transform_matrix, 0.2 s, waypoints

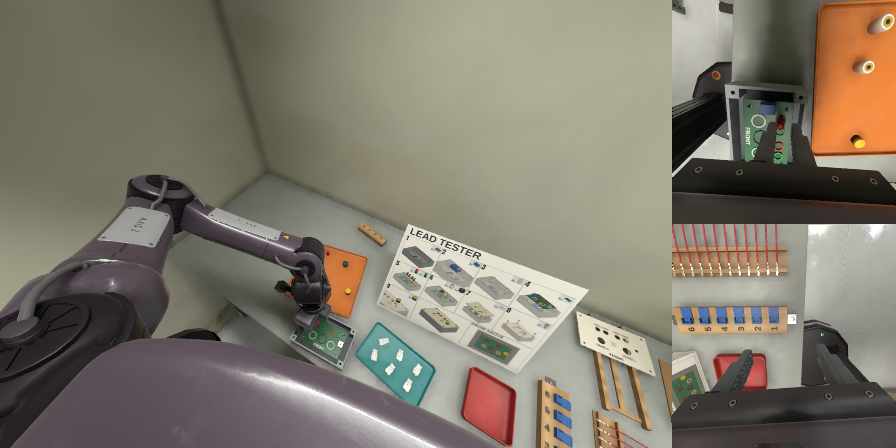R 134 -447 162, 0 0 -100, -99 12 0, 80. L 299 151 75, 0 -1 -100, 99 -12 0, 18. Base. Head 20 50. Camera 125 25 756, 60 22 -77, 34 -94 0
right matrix: -0.118 -0.993 0.003 0.134 -0.993 0.118 -0.001 -0.447 0.001 -0.003 -1.000 0.162; gripper: 0.080
left matrix: 0.116 0.993 0.000 0.299 0.993 -0.116 -0.005 0.151 -0.005 0.000 -1.000 0.075; gripper: 0.018
base: 0.000 0.000 0.000
head: 0.352 0.879

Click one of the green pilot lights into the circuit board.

right matrix: -0.118 -0.993 0.002 0.134 -0.993 0.118 -0.001 -0.447 0.001 -0.003 -1.000 0.162
left matrix: 0.181 0.983 -0.002 0.329 0.983 -0.181 -0.003 0.164 -0.004 -0.001 -1.000 0.087; gripper: 0.029
